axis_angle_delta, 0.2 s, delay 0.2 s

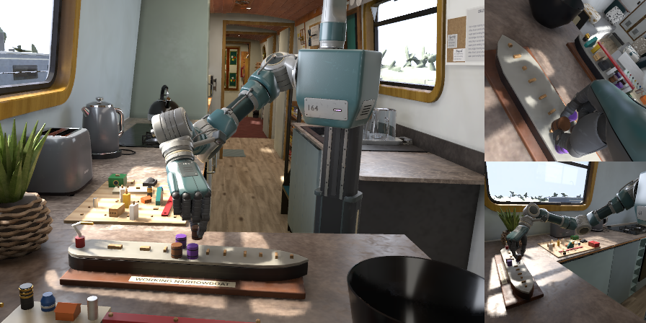R 642 -2 94, 0 3 -100, 49 87 3, 8, tips 15 31 124, 16 63 125, 7 45 62, -10 42 56, -22 42 51. Base. Camera 1282 545 419, -80 -56 -21, -57 82 4

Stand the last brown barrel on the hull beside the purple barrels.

position: 0.0 0.0 -1.0; rotation: 0.46 -0.85 -0.25 0.3; gripper: 0.0; thumb: 0.1 1.1 -0.3; index: 0.2 -1.1 -0.3; middle: 0.0 0.0 0.0; ring: 0.0 0.0 0.0; little: 0.1 -0.1 0.1
base: 0.0 0.0 0.0
